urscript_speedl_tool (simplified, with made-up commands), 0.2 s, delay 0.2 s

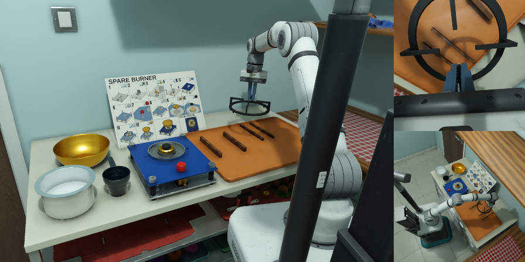R 257 402 1240, 0 100 0, -95 0 31, 5. Base. Camera 585, 1 42 91, 100 -3 0

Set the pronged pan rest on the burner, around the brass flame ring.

speedl(in_tool([0.195, 0.125, 0.001, 0.00, 0.02, 0.05]), a=5)
rq_move(255)
set_base([0.000, 0.000, 0.00])
